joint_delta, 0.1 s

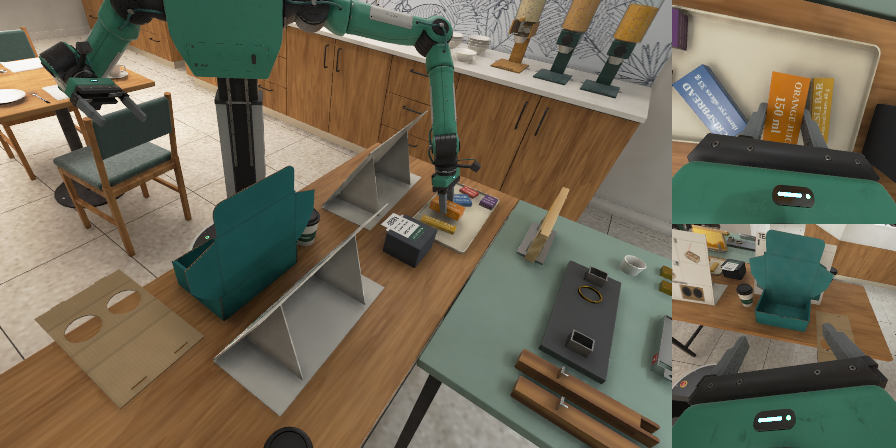R joints -20 40 20 143 -101 62 -43, 406 -247 1112, 56 69 -46, 83 -50 26, 110. L joints 26 84 -67 87 -116 38 63, 430 696 828, 23 21 -95, 69 -72 1, 48. Torso joints 762. Base. Camera 1345 119 1529, -76 17 -63, 15 99 8

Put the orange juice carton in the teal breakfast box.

R500500500499501500499500 L522540525566513555508495 B500500500
